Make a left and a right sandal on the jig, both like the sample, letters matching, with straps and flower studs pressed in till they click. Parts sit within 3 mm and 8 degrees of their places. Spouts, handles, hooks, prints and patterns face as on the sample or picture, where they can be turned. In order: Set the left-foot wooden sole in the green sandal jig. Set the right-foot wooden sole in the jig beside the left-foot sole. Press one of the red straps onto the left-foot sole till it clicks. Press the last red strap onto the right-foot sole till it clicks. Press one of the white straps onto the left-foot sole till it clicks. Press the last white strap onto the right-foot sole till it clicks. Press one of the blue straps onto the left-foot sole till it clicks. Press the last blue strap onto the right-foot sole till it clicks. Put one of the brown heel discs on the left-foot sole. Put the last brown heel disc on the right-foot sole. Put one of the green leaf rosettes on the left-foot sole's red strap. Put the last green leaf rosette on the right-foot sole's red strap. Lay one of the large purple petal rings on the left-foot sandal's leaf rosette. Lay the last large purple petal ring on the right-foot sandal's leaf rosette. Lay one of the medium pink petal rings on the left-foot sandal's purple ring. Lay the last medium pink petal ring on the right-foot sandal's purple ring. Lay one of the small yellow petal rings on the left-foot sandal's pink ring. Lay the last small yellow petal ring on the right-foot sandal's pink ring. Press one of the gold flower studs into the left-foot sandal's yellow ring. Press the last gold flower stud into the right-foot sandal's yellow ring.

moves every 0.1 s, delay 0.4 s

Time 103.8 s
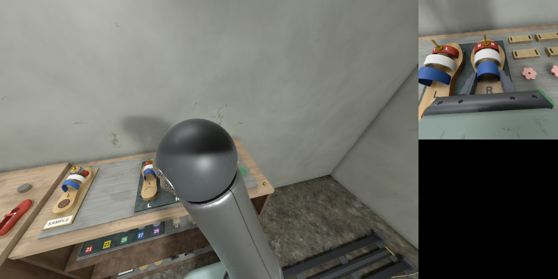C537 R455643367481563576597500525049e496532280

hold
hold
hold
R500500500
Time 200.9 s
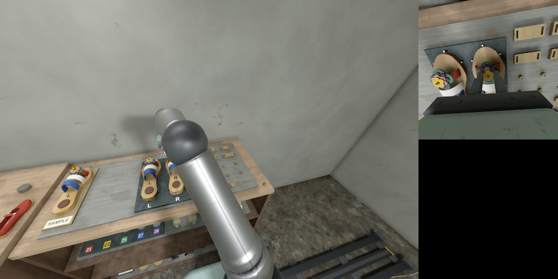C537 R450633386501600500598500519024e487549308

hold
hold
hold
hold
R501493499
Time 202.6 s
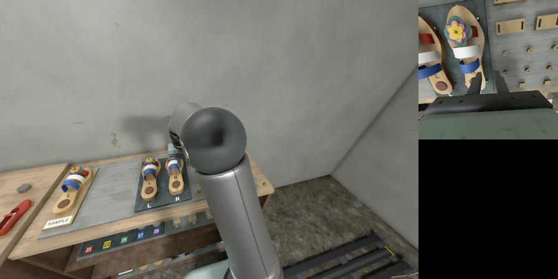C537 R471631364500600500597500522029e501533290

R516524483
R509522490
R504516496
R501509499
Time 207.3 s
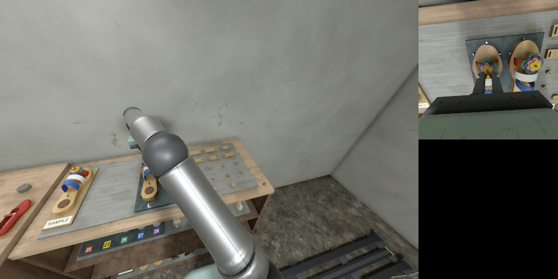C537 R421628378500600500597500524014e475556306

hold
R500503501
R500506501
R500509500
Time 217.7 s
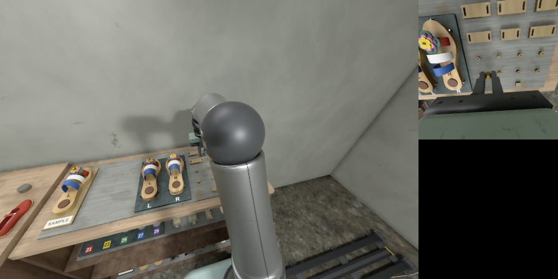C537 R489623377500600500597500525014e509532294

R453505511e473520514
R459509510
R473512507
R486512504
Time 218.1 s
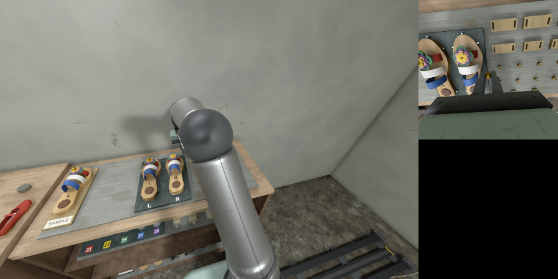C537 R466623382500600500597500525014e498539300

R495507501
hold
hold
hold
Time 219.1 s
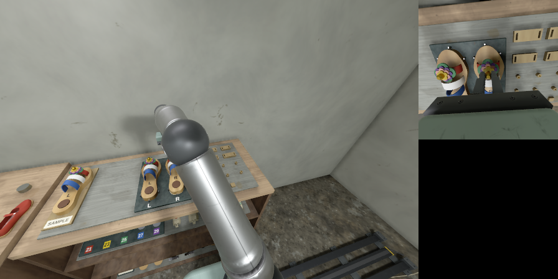C537 R450629386500600500597500525014e487547307

R500519500500500499500
R500520500
hold
hold
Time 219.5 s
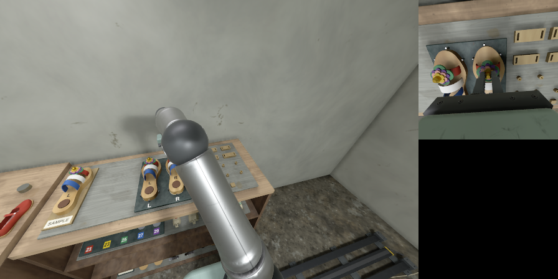C537 R450632386500600500597500525014e487548308

hold
R501514500
R501509500
R501505500
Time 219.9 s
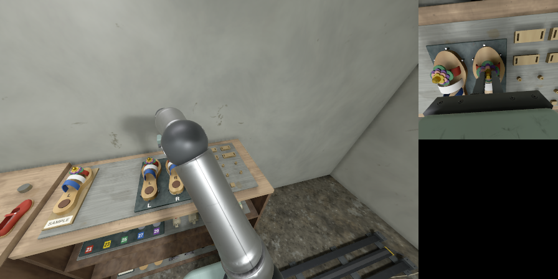C537 R450632387500600502597500526014e486548308

R501501500
R501500500
R501500500500501499511
hold
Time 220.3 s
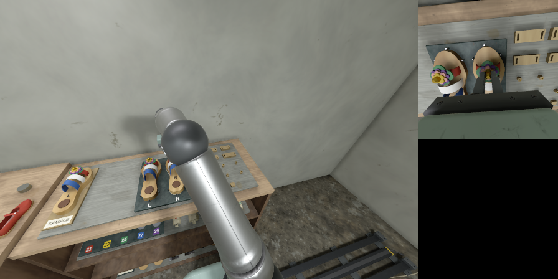C537 R450632386500600501597500526014e487548307

R500500500499500500500
hold
hold
hold
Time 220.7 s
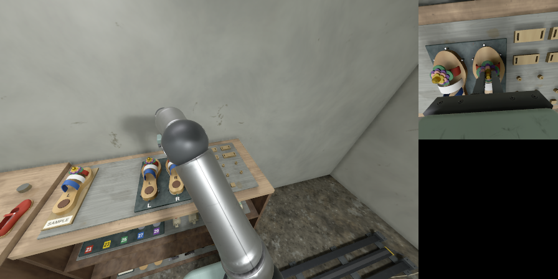C537 R451632386500600501597499525014e487548307

R500494500
R500487500
R500482500
R500480499
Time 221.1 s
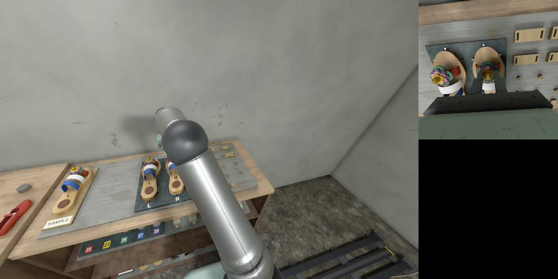C537 R451632386500600500597500525025e487548307

R497476496
R492473491500500500529
R484470483
R479469477500500500540
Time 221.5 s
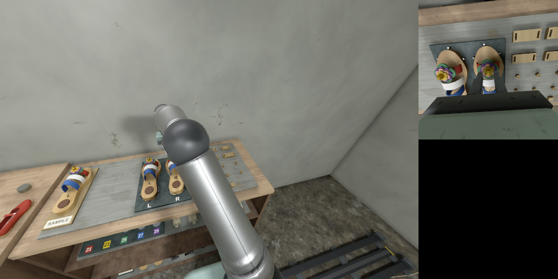C537 R451627386500600500597500525025e488547307

R479473475500500500528
R482479479500500500534
R487489485
R492498491
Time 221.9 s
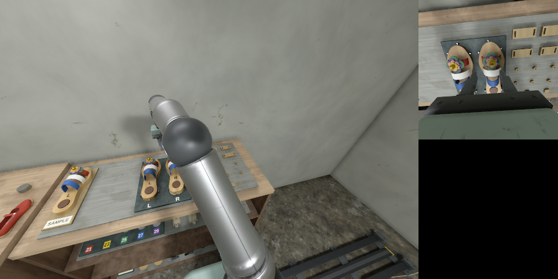C537 R447615382500600500597500525054e489544303

R496502496
hold
hold
hold
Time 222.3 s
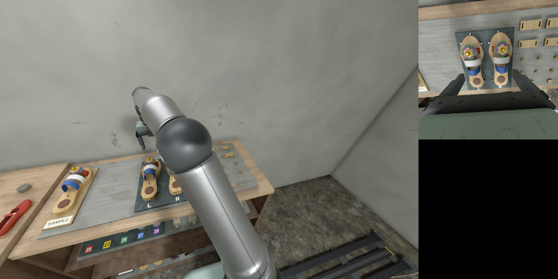C537 R439606373500600501597500525110e489542297

hold
hold
hold
hold
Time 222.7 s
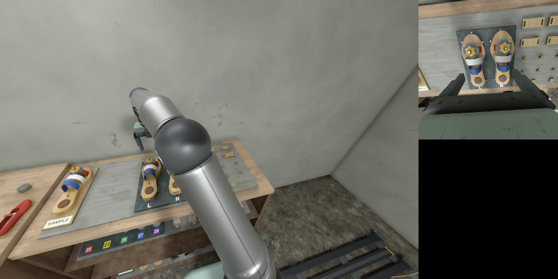C537 R438606372500600500597500525110e488542297

hold
hold
hold
hold
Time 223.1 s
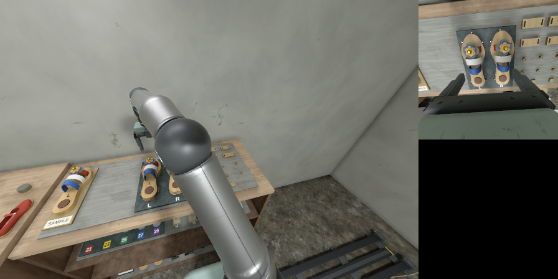C537 R438606372500600500597500525110e488542297

hold
hold
hold
hold
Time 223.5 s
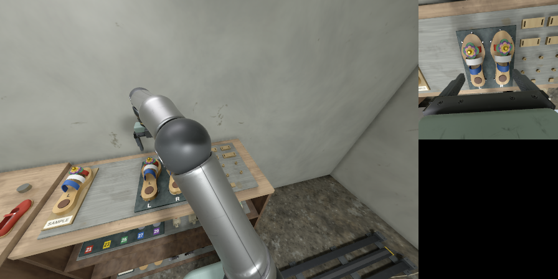C537 R438606372500600500597500525110e488542297

done
